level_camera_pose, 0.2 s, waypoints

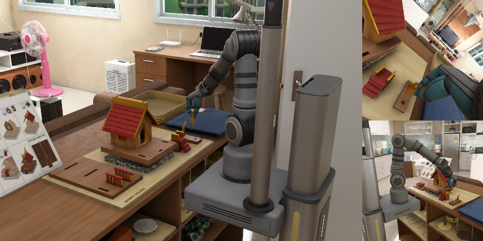R 50 590 1612, -3 100 -5, -76 1 65, 0, tips 13 31 104, 15 47 105, 5 37 56. Base. Camera 728, 0 36 93, 100 0 0
R512648653497600495424501565000t500500500i500500500m500500500 B500500500

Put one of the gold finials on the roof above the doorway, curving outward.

R508635649496600496441501580000t501511496i501490497
